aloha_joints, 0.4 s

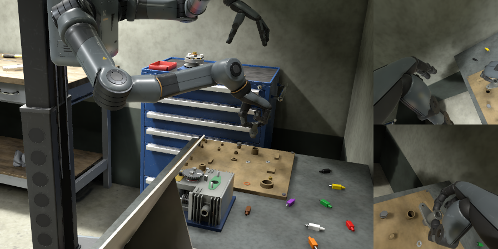R joints 33 45 -40 99 36 -60 31, 648 -166 107, 4 2 -100, 95 30 4, 7, tips 17 29 107, 25 60 109, 6 45 63, -14 43 56. L joints 80 39 -57 104 54 -95 74, 606 -12 362, 0 0 -100, -100 0 0, 96, tips 17 13 122, 29 -106 123, 6 -107 125, -18 -107 121. Torso joints 746. Base. Camera 523 -1417 522, -7 95 -32, 99 9 4
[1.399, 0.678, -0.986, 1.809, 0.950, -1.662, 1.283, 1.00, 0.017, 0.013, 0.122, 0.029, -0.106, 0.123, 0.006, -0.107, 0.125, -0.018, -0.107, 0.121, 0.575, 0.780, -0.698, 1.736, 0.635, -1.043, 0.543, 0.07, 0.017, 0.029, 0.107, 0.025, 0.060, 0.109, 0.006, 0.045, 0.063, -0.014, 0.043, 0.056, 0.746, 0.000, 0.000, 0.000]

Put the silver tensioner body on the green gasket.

[1.399, 0.679, -0.987, 1.810, 0.950, -1.663, 1.284, 1.00, 0.017, 0.013, 0.122, 0.029, -0.106, 0.123, 0.006, -0.107, 0.125, -0.018, -0.107, 0.121, 0.431, 0.995, -0.538, 1.882, 0.799, -1.026, 0.453, 0.00, 0.019, 0.039, 0.103, 0.024, 0.049, 0.103, 0.006, 0.044, 0.064, -0.013, 0.043, 0.056, 0.746, 0.000, 0.000, -0.001]
